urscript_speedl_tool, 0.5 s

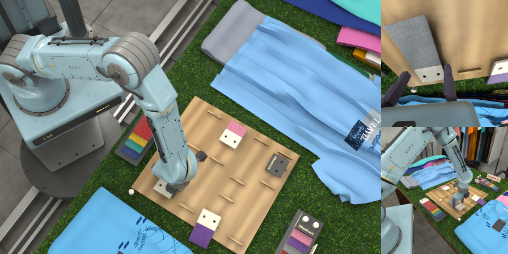R 0 1383 398, 0 100 -1, 85 -1 -53, 72. Base. Camera 2179, 2 92 39, 100 -2 0

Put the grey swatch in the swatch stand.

speedl(in_tool([0.000, -0.007, 0.013, 0.00, 0.00, 0.00]), a=5)
rq_move(142)
set_base([0.000, 0.000, 0.000])
